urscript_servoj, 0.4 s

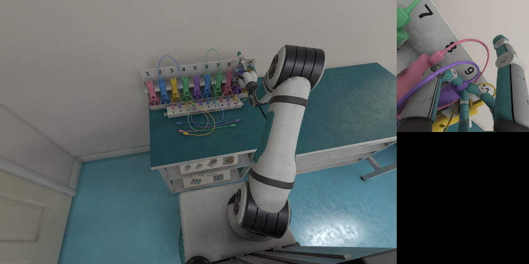R joints 24 44 104 -29 -62 104, 783 -206 185, 100 2 -1, 2 -100 0, 9, tips 0 -13 133, 90 -30 145, 9 10 131, -4 11 131, -99 -32 141. Torso joints 622. Base. Head -10 56. Camera 11 175 756, 55 -10 -83, -17 -99 0
servoj([0.4226, 0.7751, 1.8229, -0.5072, -1.0761, 1.8232])
rq_move(241)
set_thumb([0.000, -0.013, 0.133])
set_index([0.090, -0.030, 0.145])
set_middle([0.009, 0.010, 0.131])
set_ring([-0.004, 0.011, 0.131])
set_little([-0.099, -0.032, 0.141])
set_torso([0.622])
set_base([0.000, 0.000, 0.0000])
set_head([-0.1719, 0.9731])

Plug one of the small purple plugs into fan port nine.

servoj([0.4254, 0.7578, 1.8347, -0.5122, -1.0626, 1.8326])
rq_move(242)
set_thumb([0.000, -0.016, 0.131])
set_index([0.103, -0.033, 0.137])
set_middle([0.010, 0.013, 0.131])
set_ring([-0.009, 0.013, 0.131])
set_little([-0.107, -0.035, 0.135])
set_base([0.000, 0.000, -0.0004])
